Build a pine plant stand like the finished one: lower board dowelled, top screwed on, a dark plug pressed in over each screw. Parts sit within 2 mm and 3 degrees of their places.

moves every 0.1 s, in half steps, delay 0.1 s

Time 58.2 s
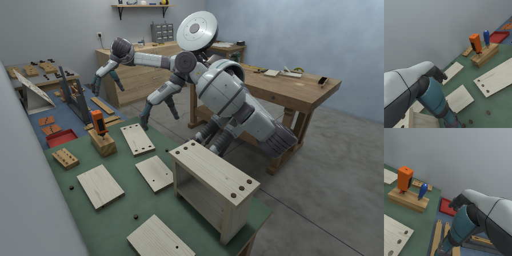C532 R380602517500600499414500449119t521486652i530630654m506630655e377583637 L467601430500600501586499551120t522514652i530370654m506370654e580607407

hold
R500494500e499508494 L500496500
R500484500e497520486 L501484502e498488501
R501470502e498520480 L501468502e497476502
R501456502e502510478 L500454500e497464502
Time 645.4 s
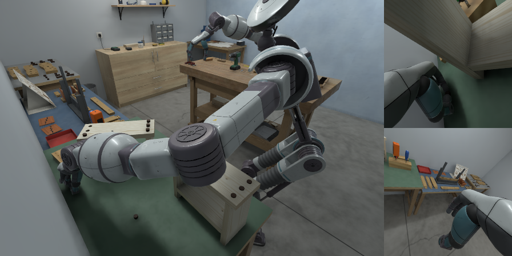C532 R508575603499600499400500506069t521513653i530603655m506603655e633553651 L375659388481595475577499437003t524459633i527429635m509445581e504571340

L500482500
L500474500
L500462500
L502444499
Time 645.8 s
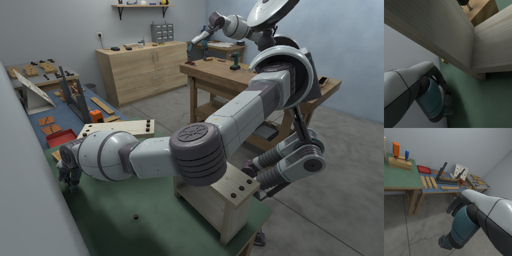C532 R508575603499600499400500506069t521513653i530603655m506603655e633553651 L375655387481595475577499437003t524459633i527429635m509445581e504570339

L503424501500498500500
L504406502500494500500
L505392504500490500500e508470491
L505386509500484500500
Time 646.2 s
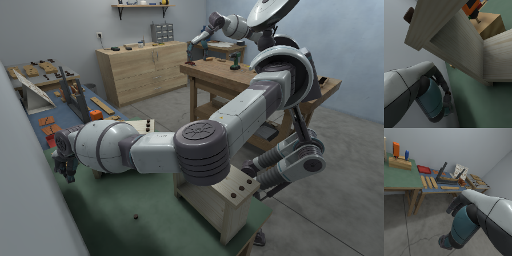C532 R508575603500600499400500506069t521513653i530603655m506603655e633553651 L376639388481595475579499439003t524459633i527429635m509445581e507565337

L506382510501480497500
L507382512499478498500
L511382515500478500500
L514384520500478500500e493470504
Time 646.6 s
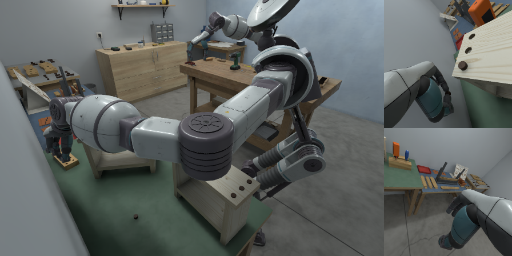C532 R508575603500600499400500506069t521513653i530603655m506603655e633553651 L377615390485595473587499450003t524459633i527429635m509445581e507560337

L518384524499476498500
L523386533499476498500
L527392544500476500500
L534410552499478498500
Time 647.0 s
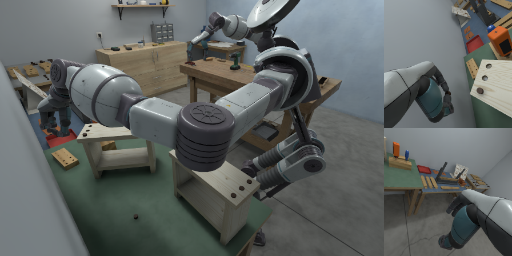C532 R508575603500600499400500506069t521513653i530603655m506603655e632553651 L382591395490595471594500466003t524459633i527429635m509445581e505555339

L541430560499480498500
L544466565499482498500
L543510563499486498500
L534546552499492498500e492502507
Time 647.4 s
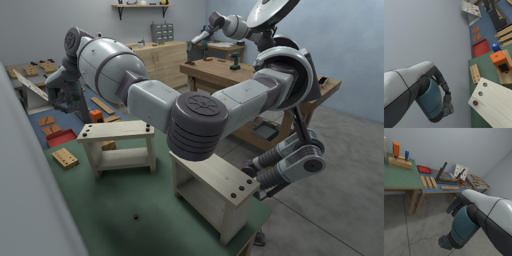C532 R508575603500600499400500506069t521513653i530603655m506603655e632553651 L391580409494595470598500480003t524459633i527429635m509445581e501553342

L522566536
L513568518
L506564506
L501550502
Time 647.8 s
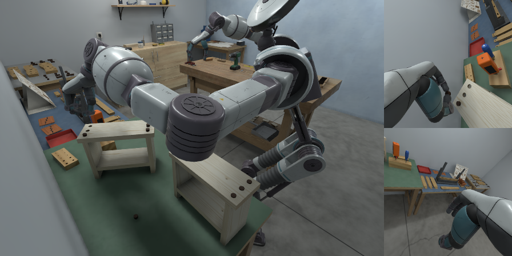C532 R508575603500600499400500506069t521513653i530603655m506603655e633553651 L394592414495595469598499481003t524459633i527429635m509445581e501555342

L498542501
L500530500
L500516500
hold
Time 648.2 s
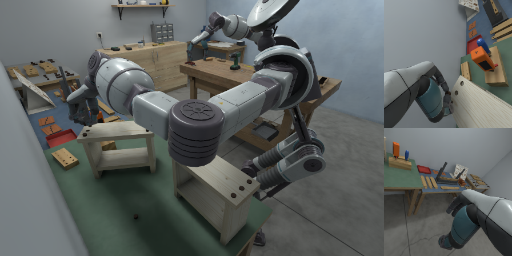C532 R508575603499600499400500506069t521513653i530603655m506603655e633553651 L394599414495595470598499481003t524459633i527429635m509445581e502557341

hold
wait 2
L499502503
L498506505
L499512510
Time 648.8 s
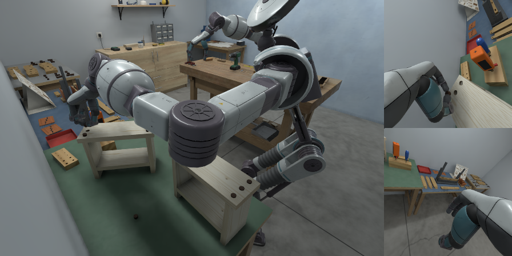C532 R508575603499600499400500506069t521513653i530603655m506603655e633553651 L394600414495595470598499481003t524459633i527429635m509445581e501557342

L498516513
L499518510
L498518505
L498516501
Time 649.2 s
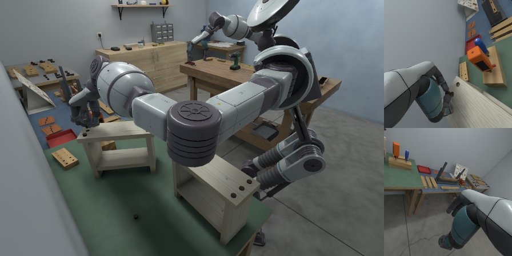C532 R508575603499600499400500506069t521513653i530603655m506603655e633553651 L394603416495595470598499481003t524459633i527429635m509445581e500558342

L497512499
L497508499
hold
L500502500
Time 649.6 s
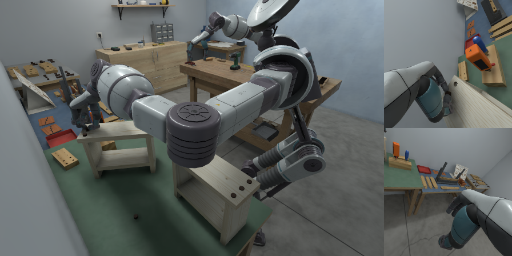C532 R508575603499600499400500506069t521513653i530603655m506603655e633553651 L393605416495595470598499481003t524459633i527429635m509445581e500559342

hold
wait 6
L497500499
hold
L497502499
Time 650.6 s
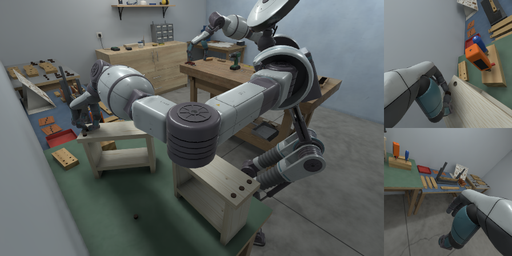C532 R508575603499600499400500506069t521513653i530603655m506603655e633553651 L393605416495595470598499481003t524459633i527429635m509445581e500559343

L499504498
hold
hold
hold
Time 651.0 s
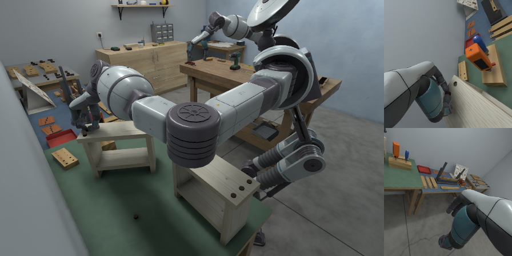C532 R508575603499600499400500506069t521513653i530603655m506603655e633553651 L393606416495595470598499481003t524459633i527429635m509445581e500559342

Lt501497499i500502500m500500501
Lt501498499i500501500m500500502
Lm500501503
hold
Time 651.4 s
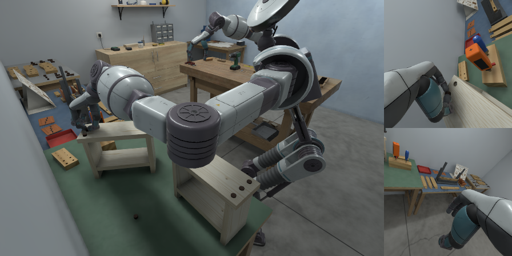C532 R508575603499600499400500506069t521513653i530603655m506603655e633553651 L393606416495595470598499481003t524459633i527429636m509445582e500559342

Lm500500502
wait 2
Lt500499500i500501500
Lt500500501i500501500m500500499
Lt500501500i500499500
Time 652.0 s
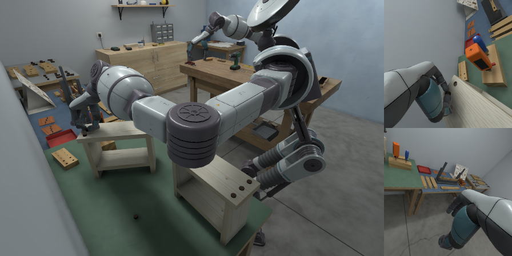C532 R508575603499600499400500506069t521513653i530603655m506603655e633553651 L393606416495595470598499481003t524460633i527428636m509445585e500559342

hold
Lt500501500i500498500
Lt500502500
Lt500506500i499494500m500500501
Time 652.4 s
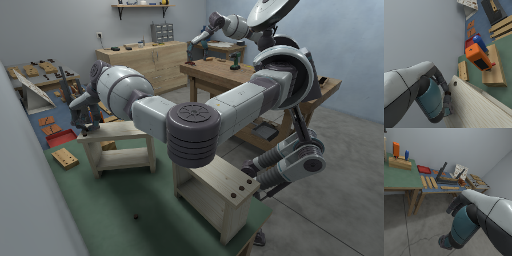C532 R508575603499600499400500506069t521513653i530603655m506603655e633553651 L393606416495595470598499481005t524461633i527427635m509445584e500559342

Lt500508501i498488500m500501505
Lt500505500i498488500m500501506
Lt500501500i499491500m500500506
Lt500498500
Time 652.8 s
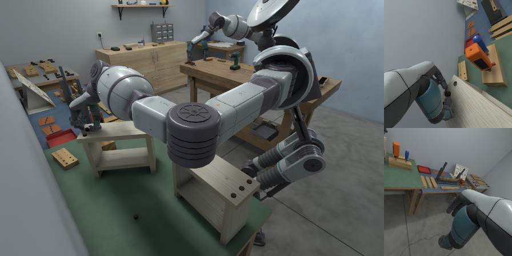C532 R508575603499600499400500506069t521513653i530603655m506603655e633553651 L393606416495595470598499481017t524468633i525416635m509446589e500559342

Lm500500503
Lt500499500i499500500
Li500501500
Li500502500
Li500503500
Li500503501
Li500503501
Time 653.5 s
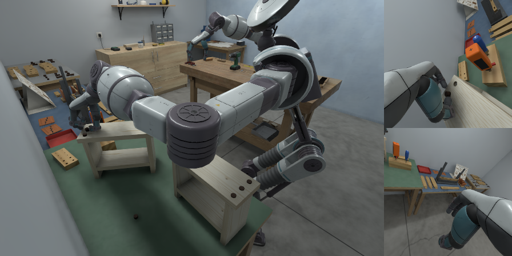C532 R508575603499600499400500506069t521513653i530603655m506603655e633553651 L393606416495595470598499481015t524466633i525416635m509446593e500559342

L500498500e500492500
L500496500i500502500
L500486500
L500476500
L503464494
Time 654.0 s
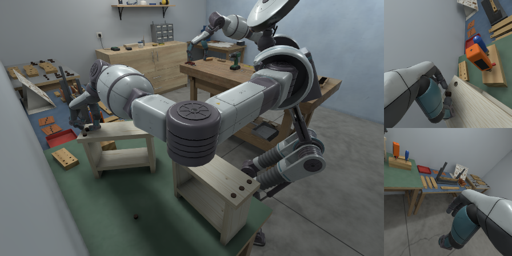C532 R508575603499600499400500506069t521513653i530603655m506603655e633553651 L393604416495595470598499481014t524466633i526418636m509446593e500557342

L512460484502502499500i500499500
L530468467505506497500
L548486447508508498500
L565512429510510497500
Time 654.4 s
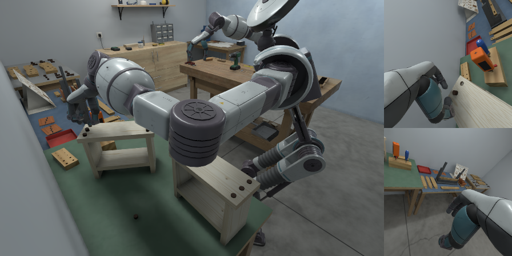C532 R508575603499600499400500506069t521513653i530603655m506603655e633553651 L398597410495596473597499478014t524466633i526417636m509446593e507557337

L574530419510510497500
L574542416510512497500
L574550419511512496500
L573556422511512496500
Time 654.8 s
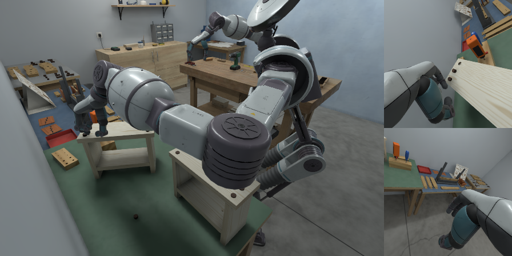C532 R508575603499600499400499506069t521513653i530603655m506603655e633553651 L411603396494597478596499471014t524466633i526417636m509446593e530558324

L573560422510512494500
Re501500502 L570562421510512494500e608504464
L569562424511512496500e603508471
L568566425511512496500
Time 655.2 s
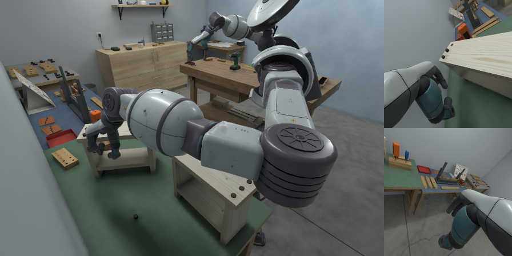C532 R508575603499600499400499506069t521513653i530603655m506603655e633552651 L428617379496599487592499461014t524466633i526417636m509446593e552559316

L566568426511512496500
L564574430511512496500
L560574432511510496500
L553576440509510495500e557506495
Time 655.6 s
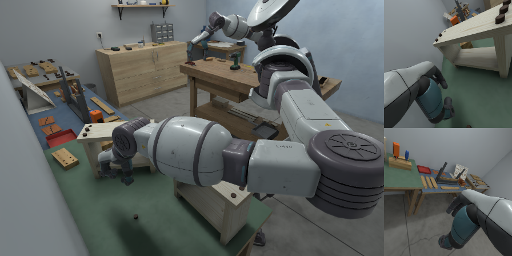C532 R508575603499600499400499506069t521513653i530603655m506603655e633552651 L440630366497600494589500454014t524466633i526417636m509446593e570558313

L544576452507510496500
L530572467507508496500
L517562481
L507554492502502499500
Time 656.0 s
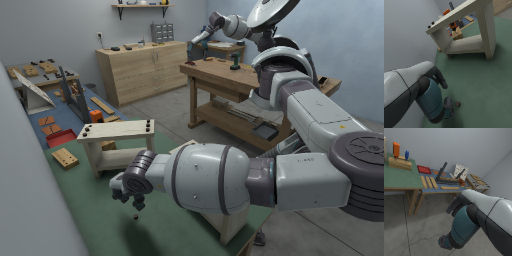C532 R508575603499600499400499506069t521513653i530603655m506603655e633553651 L449646357500600500586500449014t524466633i526417636m509446593e574559313

L502544499
L500530500
L500514500
hold
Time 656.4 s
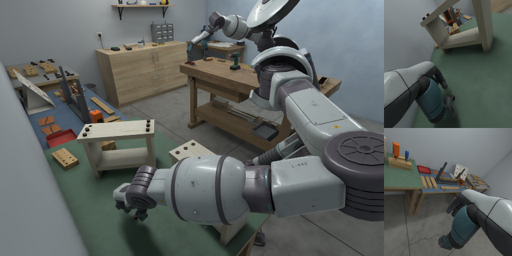C532 R508575603499600499400500506069t521513653i530603655m506603655e633553651 L449653357500600500586500448014t524466633i526417636m509446593e572559313

hold
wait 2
L502504499
L503508498
L504516500501500497500
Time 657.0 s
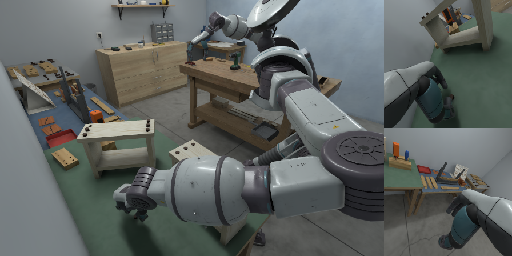C532 R508575603499600499400500506069t521513653i530603655m506603655e633553651 L449654356500600499586500448014t524466633i526417636m509446593e573559313

L503522501
L500526500
L502524499e496510500
L502520499e496508500
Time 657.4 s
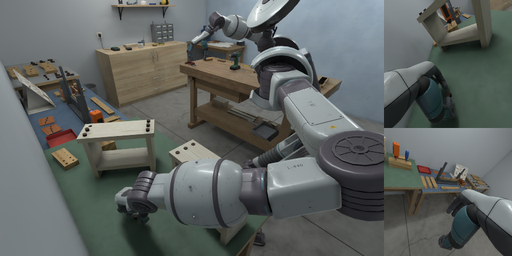C532 R508575603499600499400500506069t521513653i530603655m506603655e633553651 L450658356501600500586499448014t524466633i526417636m509446593e571560313

L500514500
L500510500
hold
hold
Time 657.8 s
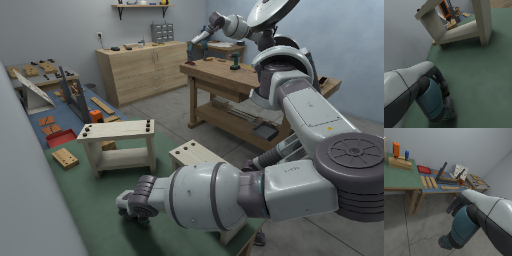C532 R508575603499600499400500506069t521513653i530603655m506603655e633552651 L450660356501600500586500448014t524466633i526418635m509446593e570560313

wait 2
L500500500t500497500i500503500
L500498500t500495500i500505500
L500496500i501505500
L500494500i501505500
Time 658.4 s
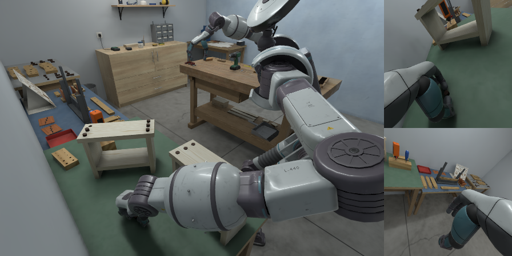C532 R508575603499600499400500506069t521513653i530603655m506603655e633552651 L450660356501600500586499448008t524462633i526422635m509446593e570560313

Li501505500
Lt500499500i500505500
Lt500497500i500505500
Lt500496500i500505500
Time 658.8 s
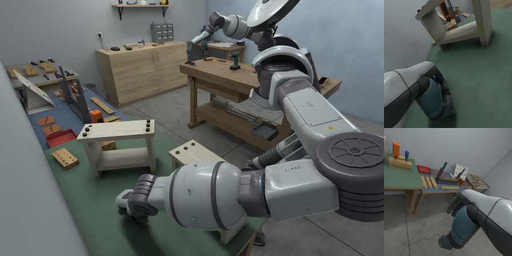C532 R508575603499600499400500506069t521513653i530603655m506603655e633552651 L450659356501600500586499448003t524460634i527428636m509446593e570560313

Lt500499499i500501499
Lt501498498i501502498m500500497
Lm500501496
Lt501496499i501504499m500501496
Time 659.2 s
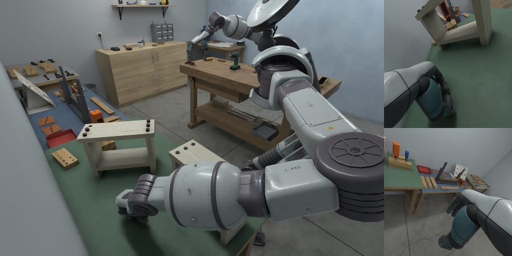C532 R508575603499600499400500506069t521513653i530603655m506603655e633552651 L450659356501600500586499448002t524460633i527429635m509446590e570560313

Lt500496499m500500496
L500496500m500500496
L500492500m500500496
L500486500m500500496
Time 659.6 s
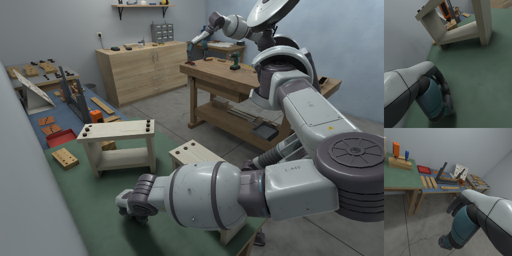C532 R508575603499600499400500506069t521513653i530603655m506603655e633552651 L450659356501600500586499448002t524459633i528429636m509447585e571560313

L500480500
L499472503m500499498
L497466506500496500500
L488452516500492500500m500499498
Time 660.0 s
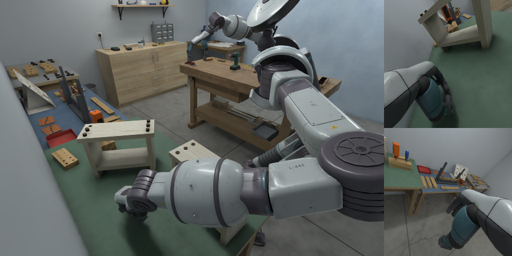C532 R508575603499600499400500506069t521513653i530603655m506603655e633552651 L450653357501600500586499449002t524459633i528429636m509446582e572559313

L479440528500488500500e496498500
L465426543500484500500e480504502
L454420553500482500500
L448418562500480500500
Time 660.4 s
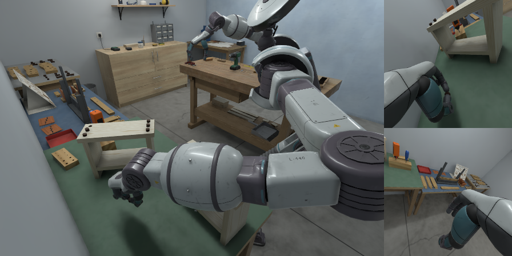C532 R508575603500600499400500506069t521513653i530603655m506603655e633553651 L443639365501600500591499459002t524459633i528429636m509445581e569559313

L443418567500480500500
L443422569500478500500
L443424569500478500500
L441424570500478500500
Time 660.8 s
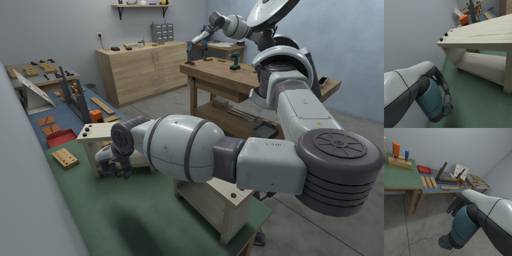C532 R508575603500600499400500506069t521513653i530603655m506603655e633552651 L431623378501600500596499473002t524459633i528429636m509445581e556558315

L439426571500480500500
L438428574501480502500
L437430575501478502500
L437432575498478501500
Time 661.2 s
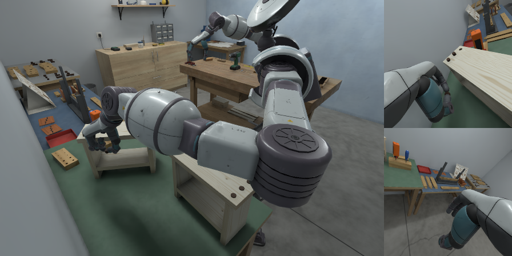C532 R508575603500600499400500506069t521513653i530603655m506603655e633552651 L417606395500600501600500490002t524459633i528429636m509445581e537559320

L435436576498478501500
L433438577500480500500e394488553
L434444579500480500500e396482559
L436452578498480501500e402480562
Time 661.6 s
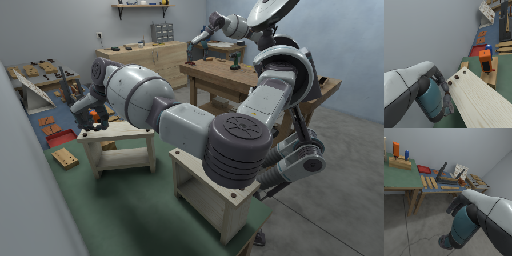C532 R508575603499600499400500506069t521513653i530603655m506603655e633552651 L405595409500600502600499503002t524459633i528429636m509445581e516556331

L442470572498482501500e414484560
L453490554498486501500e435492551
L468516537500490500500e460500532
L482534517501494502500
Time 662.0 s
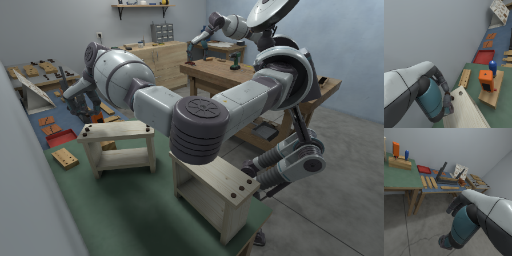C532 R508575603500600499400500506069t521513653i530603655m506603655e633553651 L395593421501600501599499514002t524459633i528429636m509445581e502555341

L494542506
L500536500
L500528500
L501516502
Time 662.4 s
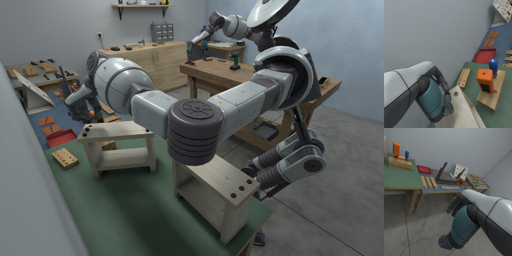C532 R508575603499600499400499506069t521513653i530603655m506603655e633553651 L394600422500600501599500515002t524459633i528429636m509445581e501557342

hold
L500500500500498500500
hold
hold
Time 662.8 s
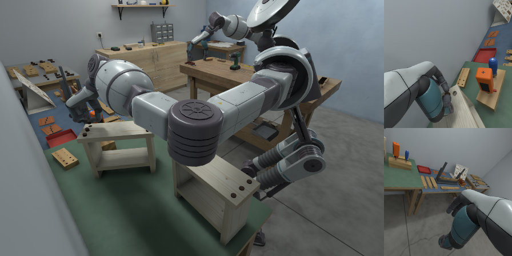C532 R508575603499600499400500506069t521513653i530603655m506603655e633553651 L394601422500600501599500516002t524459633i528429636m509445581e501557342

hold
L499502503t502496498i500503498
L497504506
L493508511
L490512515
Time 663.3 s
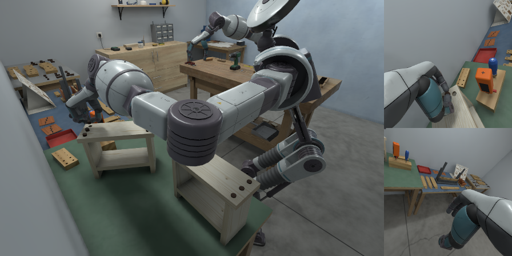C532 R508575603499600499400500506069t521513653i530603655m506603655e633553651 L393601423500600501599500516002t525459633i527429635m509445581e500557343

L492516514
L494516510
L498514504
L498512501
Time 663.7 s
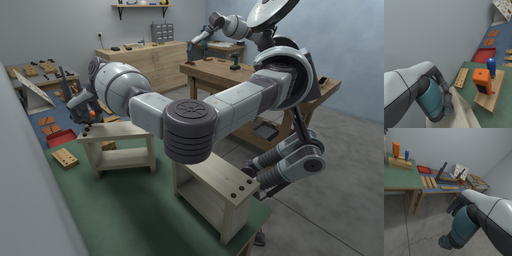C532 R508575603499600499400500506069t521513653i530603655m506603655e633553651 L392604425500600501599500516002t525459633i527429635m509445581e498558344

L499510498
L498508501
L500504500
hold
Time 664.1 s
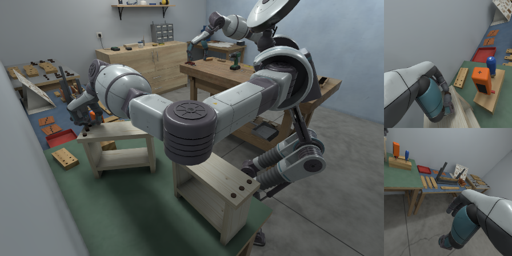C532 R508575603499600499400500506069t521513653i530603655m506603655e633553651 L392606425500600501599500516002t525459633i527429635m509445581e498558344

Lt500497500
hold
hold
hold
